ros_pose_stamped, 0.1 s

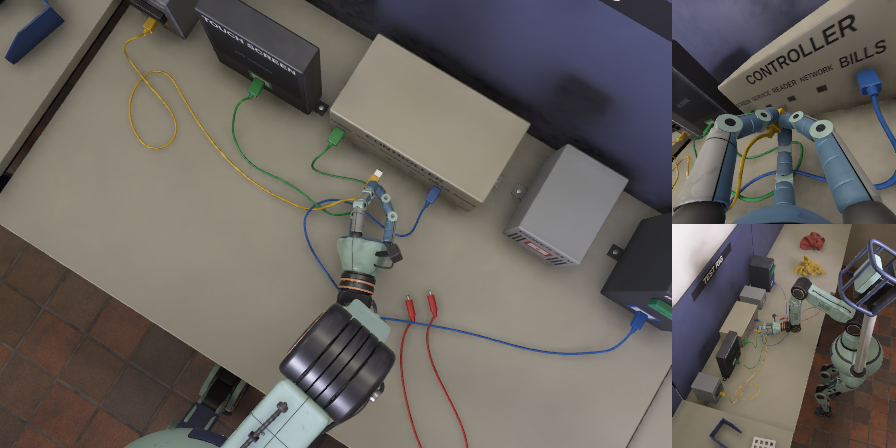R 584 25 63, 93 35 -10, 8 -48 -87, 5, tips 0 -15 146, 1 0 145, -12 8 146. Base. Camera 391 -10 1184, 10 6 -99, 54 -84 0
pose: {position: {x: 0.5844, y: 0.0253, z: 0.0628}, orientation: {x: -0.696, y: 0.260, z: -0.504, w: 0.440}}
gripper: {position: 0.0046}
thumb: {thumb_x: 0.0000, thumb_y: -0.0153, thumb_z: 0.1463}
index: {index_x: 0.0013, index_y: 0.0004, index_z: 0.1449}
middle: {middle_x: -0.0117, middle_y: 0.0079, middle_z: 0.1456}
base: {forward: 0.0000, left: 0.0000, turn_left: 0.000}

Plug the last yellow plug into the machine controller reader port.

pose: {position: {x: 0.5986, y: 0.0245, z: 0.0536}, orientation: {x: -0.679, y: 0.259, z: -0.513, w: 0.456}}
gripper: {position: 0.0000}
thumb: {thumb_x: 0.0000, thumb_y: -0.0055, thumb_z: 0.1416}
index: {index_x: -0.0056, index_y: -0.0035, index_z: 0.1402}
middle: {middle_x: -0.0021, middle_y: -0.0006, middle_z: 0.1395}
